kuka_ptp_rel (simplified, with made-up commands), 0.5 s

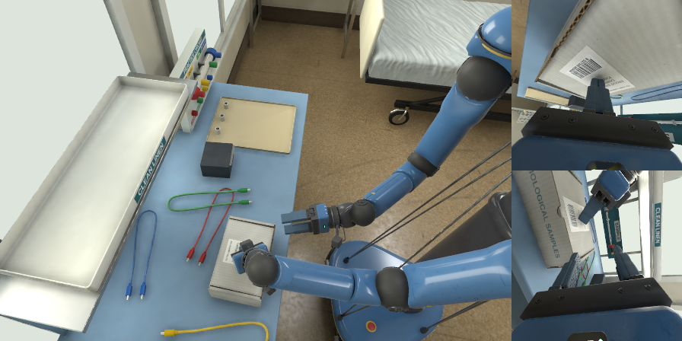R joints -39 -10 110 -58 -41 152, 525 -17 998, 98 7 -21, 21 -4 98, 60. L joints -6 30 75 29 -87 -58, 654 48 949, 23 -51 -83, 92 39 1, 0. Torso joints 722. Base. Camera 622 399 1860, 0 -58 -81, -100 0 1

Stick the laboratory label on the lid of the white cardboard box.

R: PTP_REL {A1 -0.01, A2 -0.32, A3 0.43, A4 0.00, A5 -0.03, A6 -0.04}
L: PTP_REL {A1 0.29, A2 -5.54, A3 10.44, A4 -0.01, A5 -4.35, A6 2.11}
L: GRIP(5.2)
SET_base({forward 0.4, left 0.1, turn_left 0.02})
